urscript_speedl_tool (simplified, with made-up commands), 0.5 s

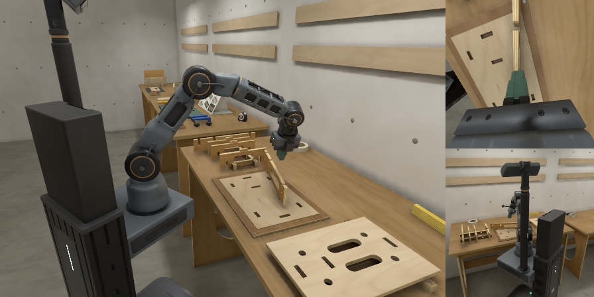R 223 408 981, -8 94 33, 97 0 24, 0. Base. Camera 563, 0 36 93, 100 0 0

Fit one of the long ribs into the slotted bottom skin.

speedl(in_tool([0.015, -0.019, 0.030, -0.09, -0.02, 0.25]), a=5)
rq_move(146)
set_base([0.000, 0.000, 0.000])
